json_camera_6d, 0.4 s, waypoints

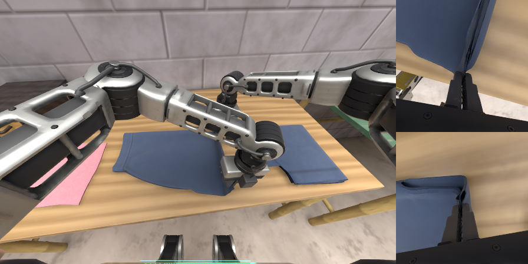R 80 -12 563, -14 68 72, 98 0 18, 4. L 102 157 411, -14 67 73, 98 0 19, 4. Base. Head 0 48. Camera 1278, 0 -67 -74
{"right": {"position": [0.080, -0.012, 0.563], "rotation": [-0.122, -0.736, 0.666, 0.983, 0.004, 0.184], "gripper": 0.004}, "left": {"position": [0.102, 0.157, 0.411], "rotation": [-0.123, -0.740, 0.661, 0.982, 0.003, 0.186], "gripper": 0.004}, "base": [0.000, 0.000, 0.000], "head": [0.001, 0.839]}

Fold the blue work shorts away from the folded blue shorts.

{"right": {"position": [0.065, -0.021, 0.550], "rotation": [-0.122, -0.738, 0.663, 0.985, -0.006, 0.174], "gripper": 0.000}, "left": {"position": [0.086, 0.148, 0.397], "rotation": [-0.123, -0.738, 0.663, 0.985, -0.011, 0.170], "gripper": 0.000}, "base": [0.000, 0.000, 0.000], "head": [0.001, 0.839]}
